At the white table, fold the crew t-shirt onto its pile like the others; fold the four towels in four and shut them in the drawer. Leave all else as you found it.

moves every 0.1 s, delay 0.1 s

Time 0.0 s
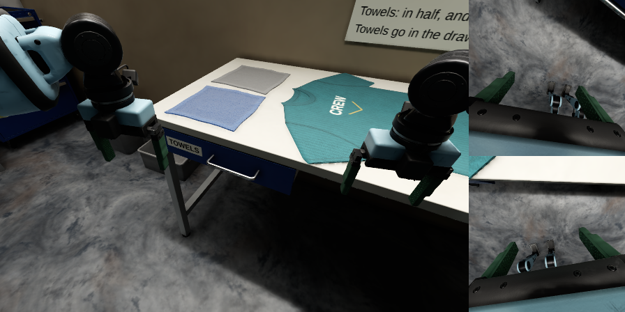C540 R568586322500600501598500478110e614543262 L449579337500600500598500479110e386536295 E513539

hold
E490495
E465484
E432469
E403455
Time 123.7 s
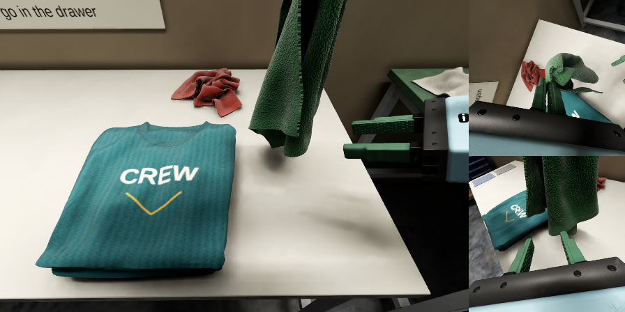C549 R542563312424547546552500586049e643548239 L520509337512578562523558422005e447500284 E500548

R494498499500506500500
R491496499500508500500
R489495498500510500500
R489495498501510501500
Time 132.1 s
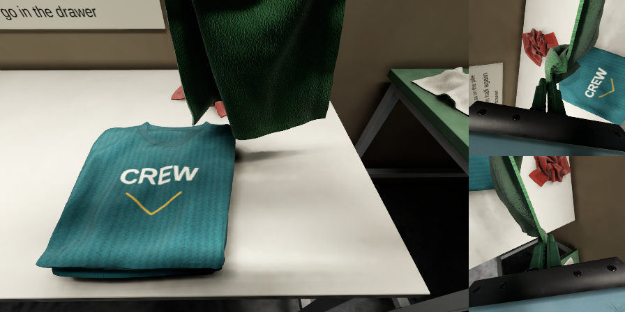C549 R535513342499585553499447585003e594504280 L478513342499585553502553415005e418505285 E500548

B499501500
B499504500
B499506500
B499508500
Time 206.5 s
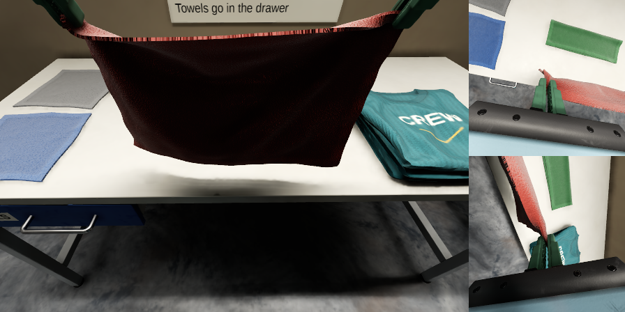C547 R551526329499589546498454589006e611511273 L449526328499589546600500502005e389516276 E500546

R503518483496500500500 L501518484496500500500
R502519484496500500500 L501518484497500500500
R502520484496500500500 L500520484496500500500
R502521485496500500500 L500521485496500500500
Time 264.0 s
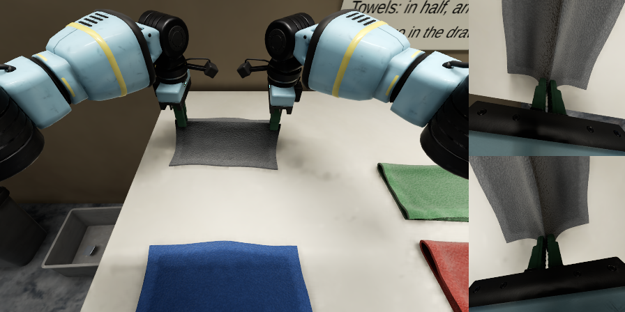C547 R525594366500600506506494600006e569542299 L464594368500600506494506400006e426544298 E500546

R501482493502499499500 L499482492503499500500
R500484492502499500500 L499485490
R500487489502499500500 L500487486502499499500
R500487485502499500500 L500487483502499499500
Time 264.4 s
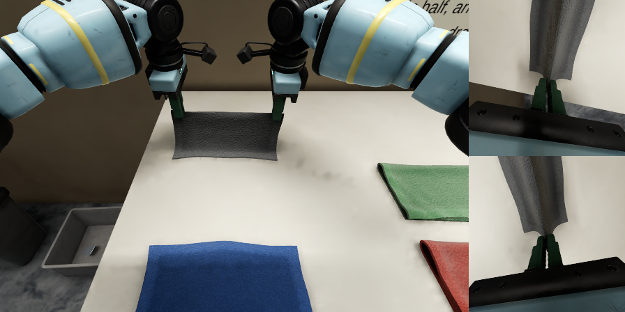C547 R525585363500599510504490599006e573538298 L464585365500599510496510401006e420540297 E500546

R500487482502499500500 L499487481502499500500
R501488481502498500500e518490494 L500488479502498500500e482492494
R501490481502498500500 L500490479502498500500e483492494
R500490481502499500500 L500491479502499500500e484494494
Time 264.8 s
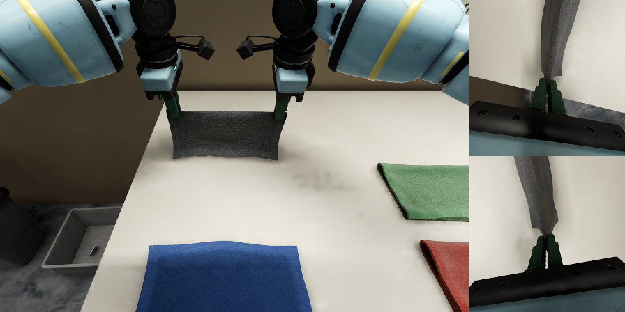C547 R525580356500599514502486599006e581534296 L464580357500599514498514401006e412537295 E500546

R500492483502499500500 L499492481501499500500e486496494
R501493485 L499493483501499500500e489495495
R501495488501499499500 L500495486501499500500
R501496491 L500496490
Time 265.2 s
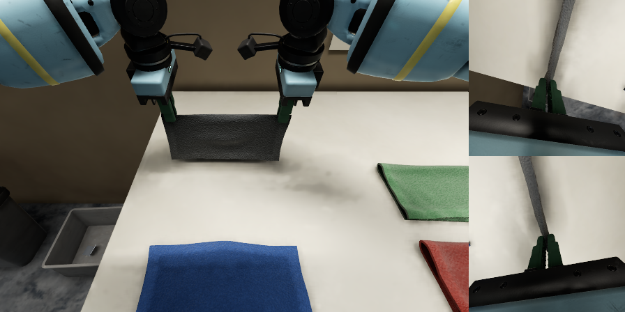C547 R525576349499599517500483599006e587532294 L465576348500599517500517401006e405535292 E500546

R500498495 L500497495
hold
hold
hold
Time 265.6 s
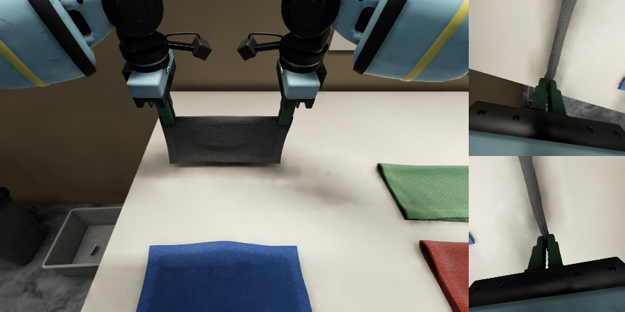C547 R525575346500598518500482598006e588531294 L465575346500599517500517401006e404534291 E500546

hold
hold
hold
R500502498 L500502498501500500500
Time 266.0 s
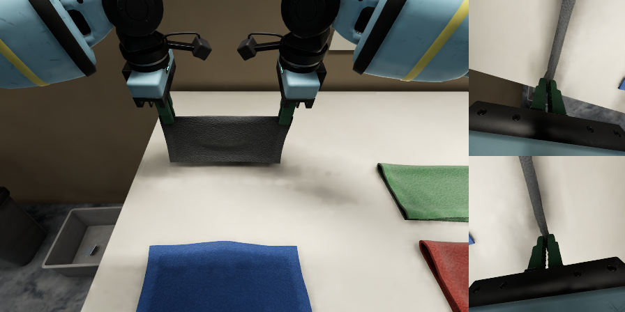C547 R525575346500598517500483598006e588531294 L465575346500599517500517401006e404534291 E500546

R500504495501500500500 L500505495
R501506493502500500500 L499507493502500500500
R501508492502500500500 L499508492502500500500
R500510490503500500500 L500509490502500500500
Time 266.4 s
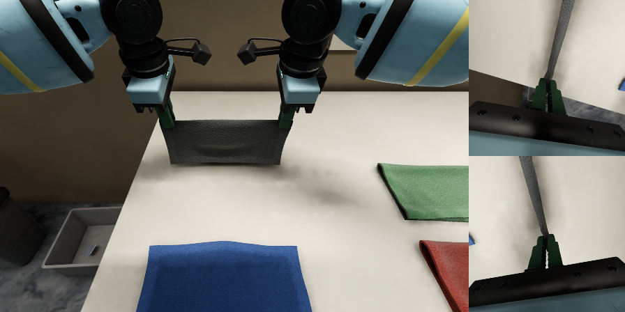C547 R525576344500598519500481598006e590532293 L465577344500598519500519402006e402535291 E500546

R500510490503500500500 L500510490503499500500
R501510489503500500500 L499511489503500500500
R501510488503500500500 L500511488503500500500
R500511486502500500500 L499511487503500500500
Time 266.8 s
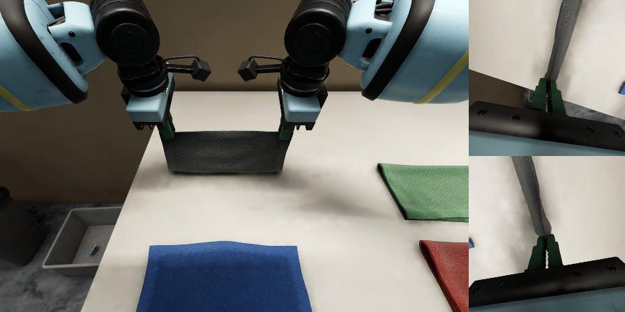C547 R525581340500597523500477597006e593534292 L465581340500597523500523403006e398538289 E500546

R500512486503500500500 L500511485503500500500
R500513484503500500500 L500513484503500500500
R501513482503500500500 L500514482503500500500
R501514481503500500500e509501496 L499514481503500500500
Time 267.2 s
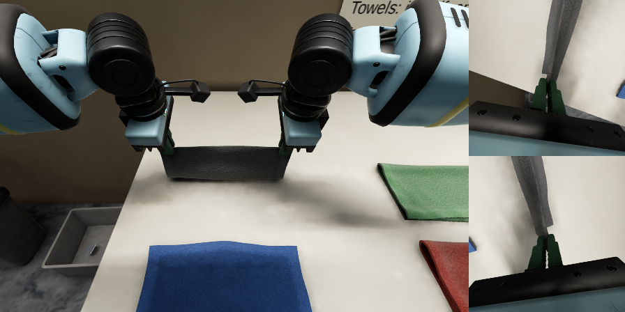C547 R525586334500596527500473596006e597536291 L465586333500596528500528404006e394540287 E500546

R500514481504500500500e506501498 L499514481503500500500
R500513482504500500500 L500514482503500500500e493503496
R501514483503500499500 L500513483504500500500
R501513484503500499500 L500512484504500500500
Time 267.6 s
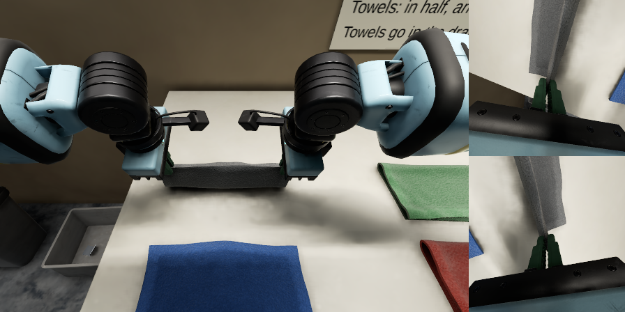C547 R525592325499594533500467594006e600537290 L465592325500595532500532405006e391542285 E500546

R501514483503500500500 L499515483503500500500
R500514483504500500500 L499514483504500500500
R500515484504500500500 L500514483504500500500
R501514484504500500500 L500514484504500501500
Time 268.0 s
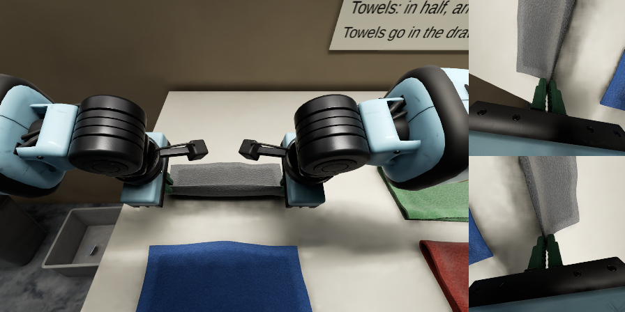C547 R525598318499593538500462593006e601540290 L465598318501593538500538407006e389545284 E500546

R501514485503500500500 L500514485503500501500
R501512486503500500500 L500512486503500500500
R500511487503500499500 L499511488503500500500
R500509490503500499500 L499509490502500500500
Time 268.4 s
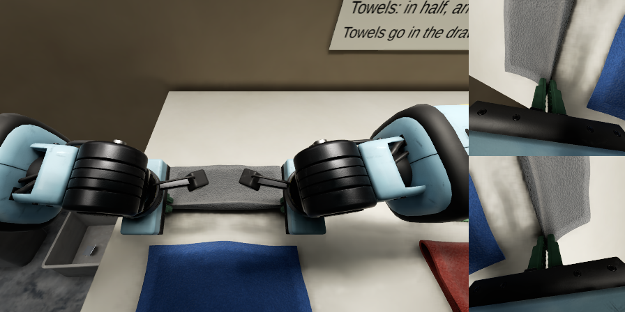C547 R526604312499590543500457590006e602543290 L465604311500590543500543410006e388549284 E500546

R500506493 L499507493501500500500
R501503496 L500503496501500500500
R501501499500500500500
hold
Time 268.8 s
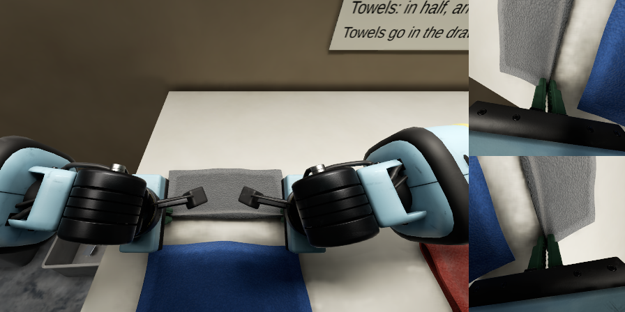C547 R525606309500589545500455589006e601545290 L465607308500589545500545411006e388551284 E500546

hold
R500500499500500500506 L499500500500499501506
R500499499500500500517 L499499499500499501517
R500498499 L500498499500500500500
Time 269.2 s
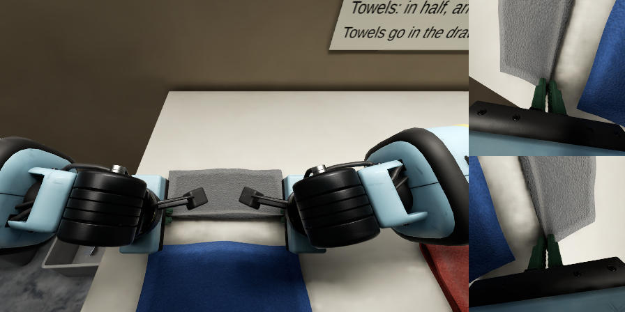C547 R526607308499589545500455589011e601545290 L465607308500589545501545411011e388551284 E500546

R500496498500500500504 L500496498500501500504
R500494497499500500500 L500494497499500500500
R500491496498500500504 L500491497498500500504e500491500
R501488496498500500500 L500488496497500500500
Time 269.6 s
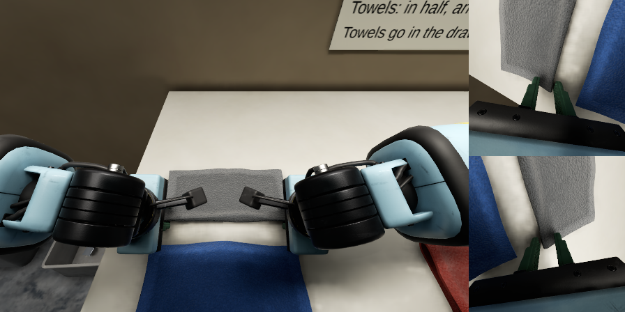C547 R526605308499589545500455589027e601545290 L465605307500589545500545411027e388551284 E500546

R501486496497500500503 L499486496497500500503
R501485497496500500500 L498486496496500500500
R502485498495500500500 L498486497495500500503
R503487499495501500500 L497487499495499500500
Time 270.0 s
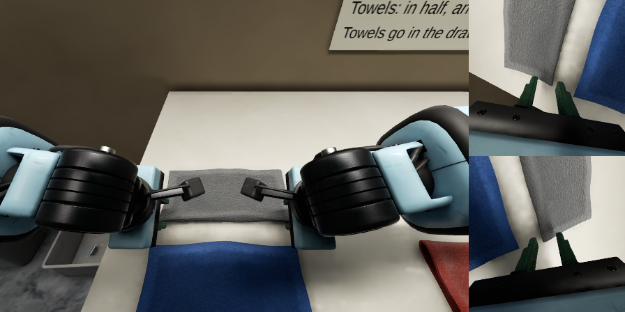C547 R526599306499591541500459591034e602541289 L464599306500591541500541409034e387546283 E500546

R505489501495502500504 L496488502496497499500
R508490503495504501500e507491495 L493489504495494498500
R511490506495506502500 L491490505495492497503
R514490507495509503500 L488491507495490496500
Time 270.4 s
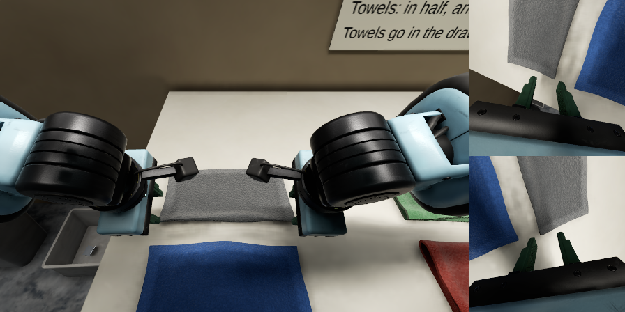C547 R528594306500594534503466594038e605538287 L462594306500594534505534406037e386543282 E500546

R516490509495511504504 L486491509495487496500
R518491510494512503500 L485491510494485496500e491495492
R520492511494512503500 L484491510494484496504e492494492
R520493511495513503500 L483493510495484496500
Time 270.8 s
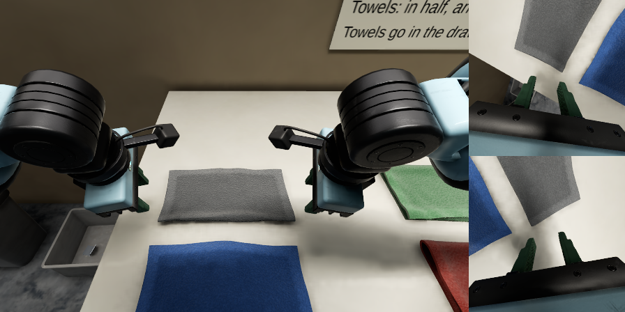C547 R535590310500597526519475595042e611536283 L456590309500597526525525406040e381542278 E500546

R520493511495513503503 L483493511495483497500
R520493511495514502500 L483494511495483497500
R520493511496514502500 L484493511496483497503
R519494511496513502500 L484494511496483498500
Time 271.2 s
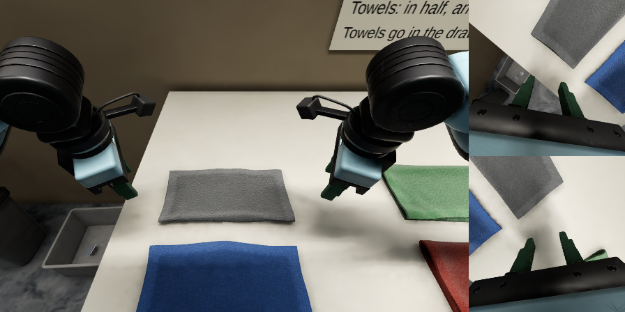C547 R544587315500598518539483591045e616537279 L449587314500598518549516414044e378542275 E500546

R519494511496513502503 L484494511495484498500
R518495510496512501500 L485495510496485498500
R516496509496511501500 L487495509497486498503
R512496506497509501500 L490496507497490499500
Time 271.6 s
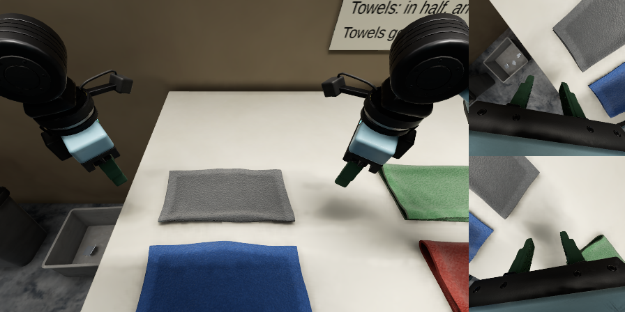C547 R552584319500599512556490582048e619537276 L442584318500599512568509428047e377541274 E500546

R509497505498506501500 L493497505498493500500
R505498503499503500500 L496499502499496500500
R502500501500501500503
L500500500
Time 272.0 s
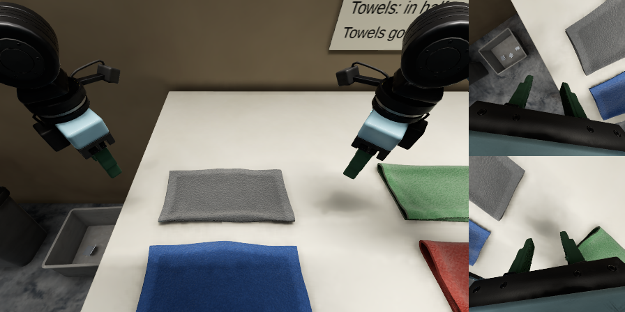C547 R556583321500600509564494577048e620537275 L439583321500600509577506436050e376541273 E500546

hold
hold
hold
B498499500
B492496500
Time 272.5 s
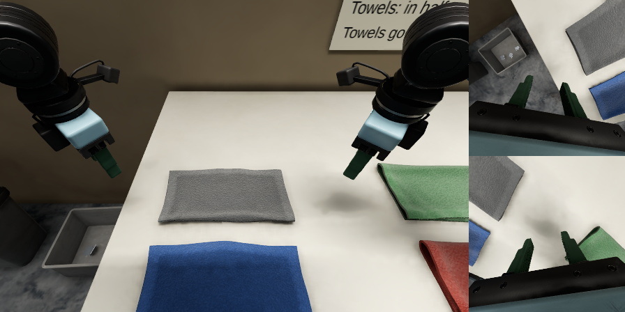C547 R556583321499600509564493577051e620537275 L439583321500600508577505436050e376541273 E500546

B483491500
R501499498500500500500 B474487500
B465483500
R500499498 B458479500
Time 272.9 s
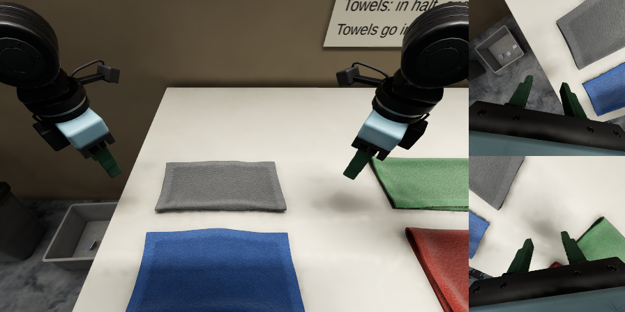C547 R556583321500600509564494577051e619537277 L439583321500600508577505436050e375541275 E500546

B452476500
B447473500
B443471500
L500499499 B440469501
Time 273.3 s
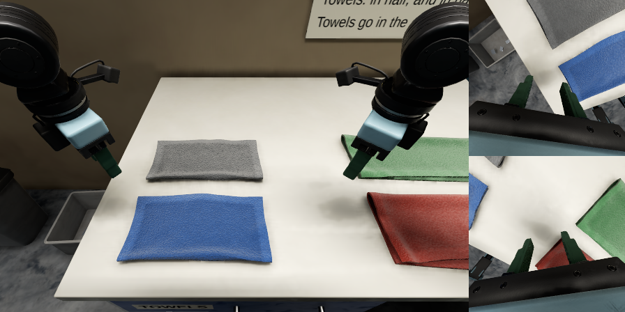C547 R556583321500600509564494577051e619537278 L439583321500600508577505436050e375541276 E500546

B440469501
B439469500
B441471500
B443472500
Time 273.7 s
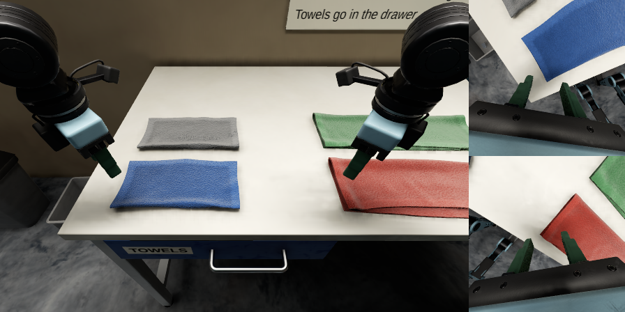C547 R556583321500600509564493577051e619537279 L439583321500600508577505436050e374541277 E500546

B448474500
B454476500
B460479500
B467483500
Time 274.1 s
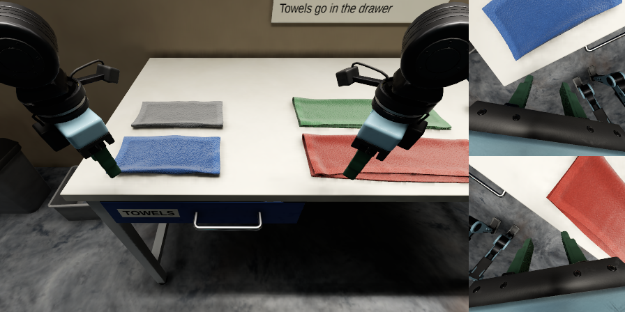C547 R556583321500600509564493577051e619537278 L439583321500600509577506436050e375541276 E500546

B475487500
B484492500
B493497500
hold
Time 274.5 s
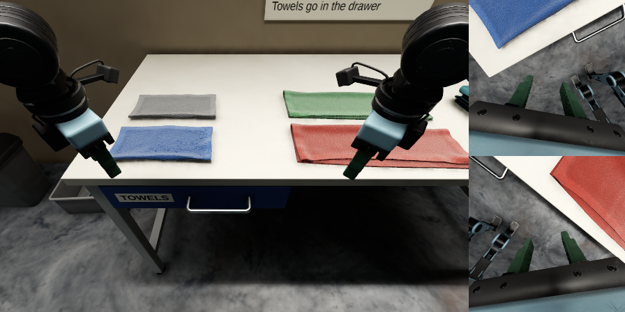C547 R556583321499600509564493577051e620537276 L439583321500600509577506436050e376541274 E500546

hold
hold
hold
hold
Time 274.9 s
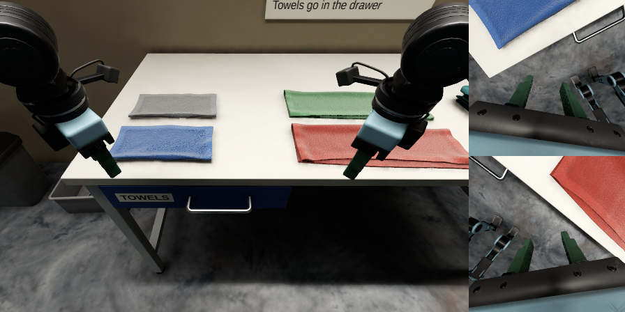C547 R556583321500600509564493577051e620537275 L439583321500600508577506436050e376541273 E500546

hold
hold
B495497500
B484492500
B471485500
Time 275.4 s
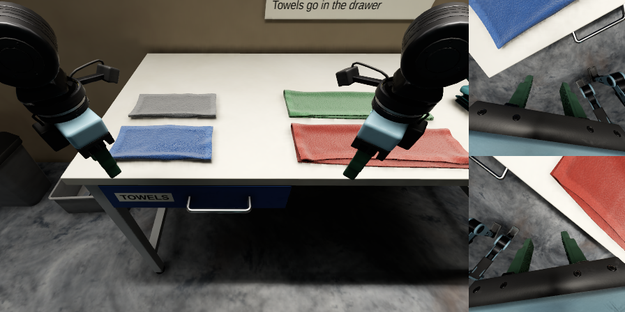C547 R556583321500600509564494577051e621537275 L439583320500600508577505436050e377541273 E500546

B459480500
B451475500
B447473499
B448473499
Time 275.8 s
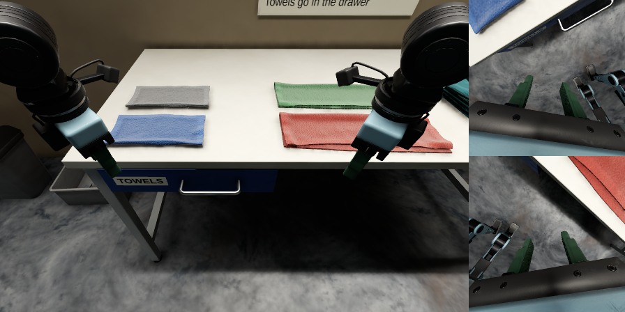C547 R556583321500600509564493577051e620537275 L439583321500600508577505436050e376541273 E500546

B452476500
B459479500
B470485500
B482491500
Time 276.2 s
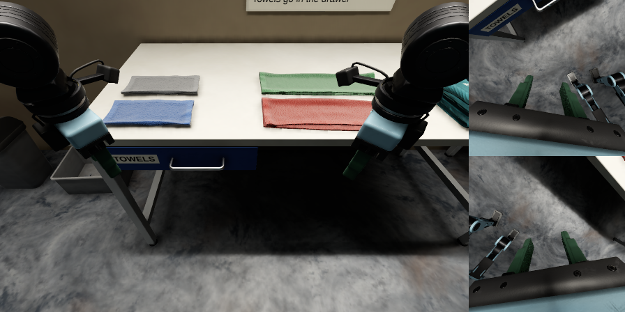C547 R556583321499600509564493577051e620537276 L439583321500600509577506436050e376541274 E500546

hold
hold
hold
hold
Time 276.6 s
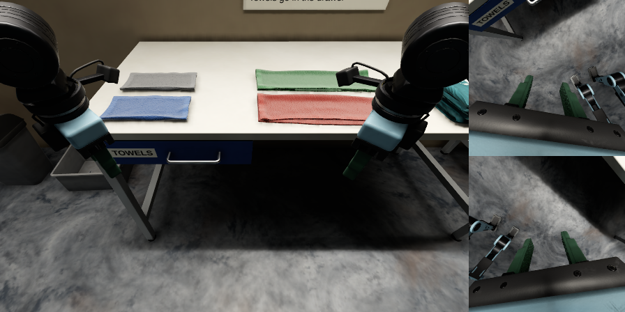C547 R556583321500600509564493577051e620537275 L439583321500600509577506436050e376541273 E500546

hold
hold
hold
L503504504502502500500
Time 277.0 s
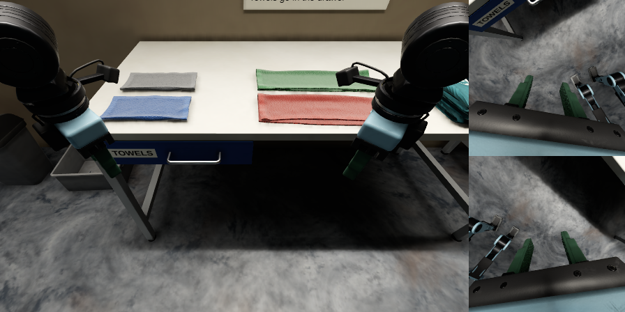C547 R556583321500600509564493577051e620537275 L439583321500600509577506436050e376541273 E500546

L506507507503505500497
L508511509505507501500
L509513512506507501500
L510515513506508501500
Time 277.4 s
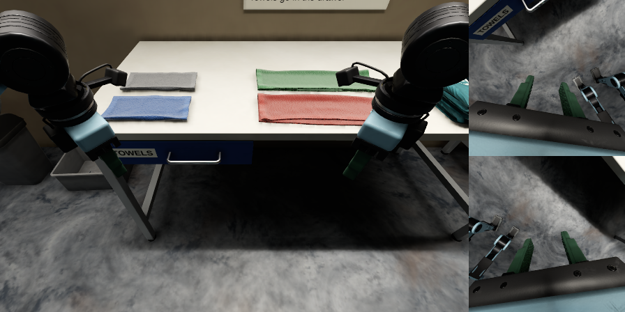C547 R556583321500600509564493577051e620537275 L441586323500599513572509432047e377543275 E500546

L511516515507509502500
L513517516508510502500
L513518517509511502497
L514520518509512503500
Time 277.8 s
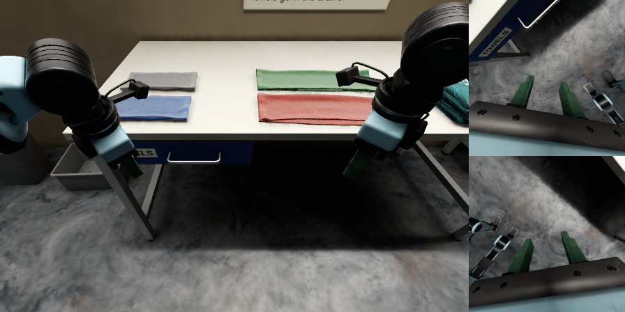C547 R556583321500600509564493577051e620537275 L446593330500597523562518424047e380546278 E500546

L514520519509512504500
L515520519510512504500
L515520519510512504500e511508508
L515521519510511505500e513508509
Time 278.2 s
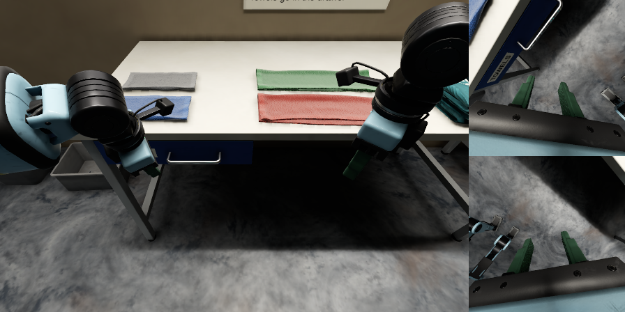C547 R556583321500600509564493577051e620537275 L452601338500593536547532418044e384550281 E500546

L515521519510511505497e513508509
L515520519509511505500
L514519518509510506500
L513518517509510506500
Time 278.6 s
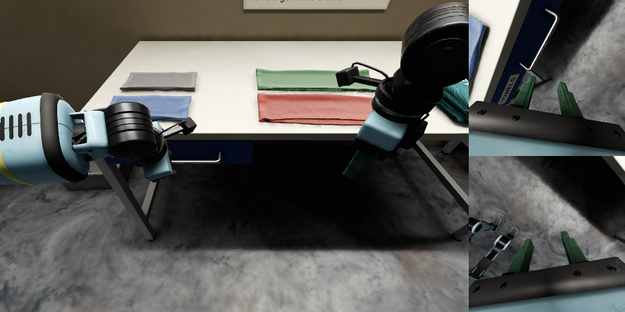C547 R556583321500600509564493577051e620537275 L458610346500587549529547417041e390554285 E500546

L513518516508510506500
L512517516507508505500
L511516514507507505497
L510513512507506505500
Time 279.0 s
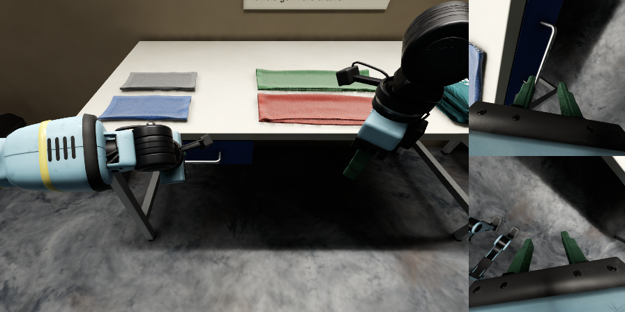C547 R556583321500600509564493577051e620537275 L464618354500581559513559420041e396558288 E500546

L509511510506506504500
L506509509504504503500
L505507506503503503500
L502504503
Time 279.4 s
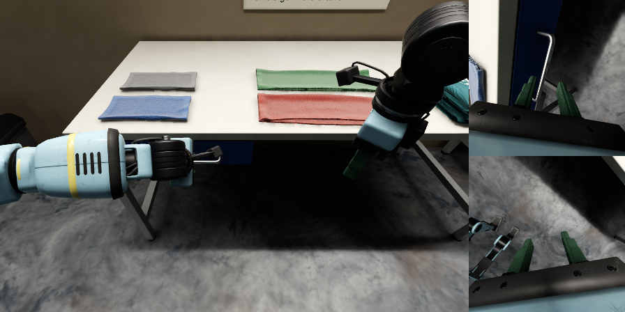C547 R556583321500600509564493577051e620537275 L468623359500576566503566424038e401562290 E500546

L501501501
hold
hold
L500503504500500500494
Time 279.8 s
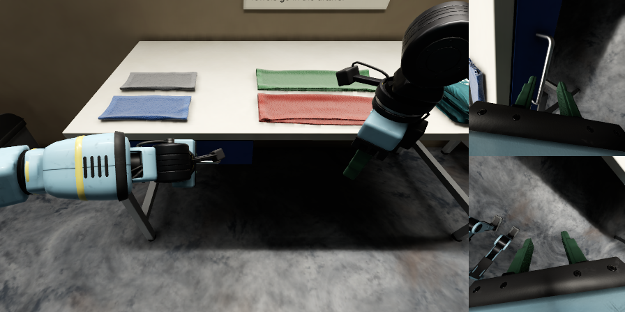C547 R556583321500600509564493577051e620537275 L468624359499575567500567425038e402562290 E500546

L500506509500500500490
L500509511
L500510512
L500510511
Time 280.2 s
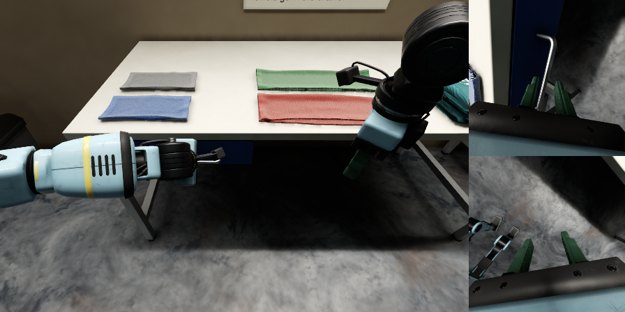C547 R556583321500600509564493577051e620537275 L468627363499575567500567425028e404564291 E500546

L500509509e506502502
L500509509e507502502
L500509509e506503501
L500510507
